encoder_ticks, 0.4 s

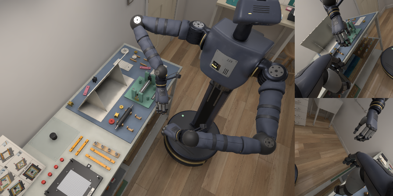R joints 94 61 -125 133 43 -35 42, 388 -146 152, 0 0 -100, 63 78 0, 72, tips 15 4 124, 21 89 125, 4 94 125, -12 93 122, -28 97 106. L joints 71 29 -78 84 105 -67 -55, 512 28 185, -3 -2 -100, 21 98 -3, 34, tips 15 -23 125, 21 -72 126, 4 -71 125, -12 -72 122, -27 -74 110. Torso joints 837. Base. Camera 965 227 1194, -43 -38 -82, -69 72 4
3118,2738,630,3558,2539,1652,2526,72,15,4,124,21,89,125,4,94,125,-12,93,122,-28,97,106,2852,2377,1156,3003,3238,1287,1419,34,15,-23,125,21,-72,126,4,-71,125,-12,-72,122,-27,-74,110,837,0,0,2048

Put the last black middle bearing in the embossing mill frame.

3123,2845,673,3591,2520,1561,2634,38,15,23,124,21,75,125,4,73,125,-12,73,122,-27,82,109,2852,2377,1156,3003,3238,1287,1419,34,15,-23,125,21,-72,126,4,-71,125,-12,-73,122,-28,-74,110,837,0,0,2048
